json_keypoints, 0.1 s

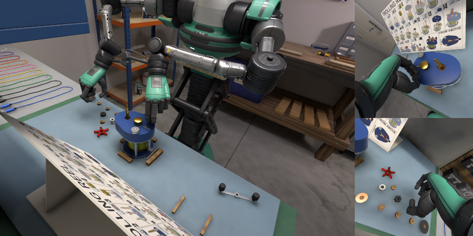R 492 -234 93, 1 0 -100, 100 -1 1, 19, tips 17 24 106, 17 71 107, 7 43 74, -10 40 66, -21 39 59. L 477 48 150, 2 3 -100, -77 -64 -3, 19, tips 15 -29 124, 24 -63 125, 6 -63 125, -10 -42 56, -22 -42 51. Base. Camera 857 358 525, -70 -38 -60, -56 82 12
{"right": {"points": [491.2, -234.0, 213.1, 472.8, -234.2, 93.0, 511.3, -234.4, 93.3], "thumb": [17.1, 23.6, 106.3], "index": [17.0, 70.8, 107.4], "middle": [6.7, 43.5, 74.0], "ring": [-9.8, 40.2, 66.2], "little": [-21.0, 39.1, 59.4]}, "left": {"points": [474.8, 45.1, 270.4, 462.0, 35.8, 149.8, 491.8, 60.5, 151.0], "thumb": [14.7, -29.1, 124.4], "index": [24.2, -62.8, 125.4], "middle": [6.3, -62.7, 124.8], "ring": [-10.0, -41.9, 56.0], "little": [-21.8, -41.9, 50.8]}, "base": [0.0, 0.0, 0.000]}

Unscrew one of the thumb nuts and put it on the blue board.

{"right": {"points": [491.4, -233.6, 213.2, 473.1, -233.9, 93.1, 511.5, -234.2, 93.4], "thumb": [17.1, 24.2, 107.0], "index": [17.0, 70.5, 107.8], "middle": [6.7, 43.5, 74.1], "ring": [-9.8, 39.9, 65.9], "little": [-21.0, 38.7, 59.7]}, "left": {"points": [475.1, 48.4, 273.2, 457.5, 44.7, 152.7, 498.2, 53.7, 153.7], "thumb": [14.9, -27.5, 124.4], "index": [24.1, -65.3, 125.4], "middle": [6.3, -65.2, 124.8], "ring": [-10.1, -41.5, 55.9], "little": [-21.2, -41.5, 51.6]}, "base": [0.0, 0.1, 0.000]}
